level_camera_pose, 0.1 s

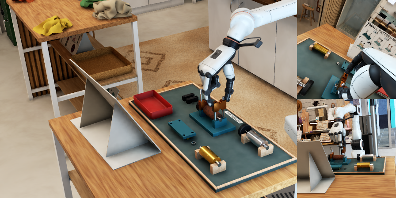R 191 854 1601, 5 99 -10, -91 0 -42, 28, tips 21 32 177, 21 100 178, 9 64 89, -15 60 80, -31 59 72. Camera 994, -4 46 89, 100 8 0
R548713650505599490409500458028t500500500i500500500m500500500r500500500l500500500

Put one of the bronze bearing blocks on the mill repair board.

R548705650505599490409500458013t502520496i502482496l501499500
